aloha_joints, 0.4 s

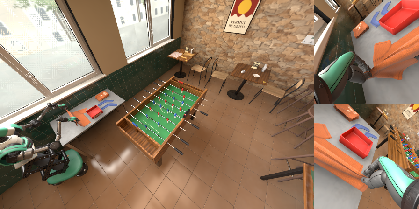R joints 58 11 -45 88 18 -91 43, 599 -19 153, 1 -1 -100, 100 1 1, 0, tips 15 34 124, 21 49 125, 5 50 126, -12 47 121, -28 88 110. L joints 38 37 -1 90 37 -83 1, 590 393 150, 0 0 -100, -100 -1 0, 1, tips 16 -35 125, 21 -50 126, 9 -51 125, -12 -47 122, -28 -49 109. Torso joints 246. Base. Camera 780 -1571 1436, 48 47 -74, 65 -76 -6
[0.663, 0.648, -0.022, 1.573, 0.645, -1.457, 0.026, 0.01, 0.016, -0.035, 0.125, 0.021, -0.050, 0.126, 0.009, -0.051, 0.125, -0.012, -0.047, 0.122, -0.028, -0.049, 0.109, 1.021, 0.190, -0.794, 1.542, 0.306, -1.583, 0.759, 0.01, 0.015, 0.034, 0.124, 0.021, 0.049, 0.125, 0.005, 0.050, 0.126, -0.012, 0.047, 0.121, -0.028, 0.088, 0.110, 0.246, 0.000, 0.000, 0.000]

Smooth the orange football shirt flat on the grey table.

[0.852, 0.621, -0.092, 1.429, 0.626, -1.486, -0.001, 0.00, 0.021, -0.079, 0.100, 0.018, -0.026, 0.114, 0.005, -0.039, 0.119, -0.012, -0.047, 0.122, -0.028, -0.050, 0.109, 1.132, 0.133, -0.757, 1.401, 0.332, -1.576, 0.706, 0.00, 0.021, 0.076, 0.101, 0.018, 0.025, 0.112, 0.005, 0.037, 0.118, -0.012, 0.047, 0.121, -0.027, 0.089, 0.109, 0.247, 0.000, 0.000, 0.000]
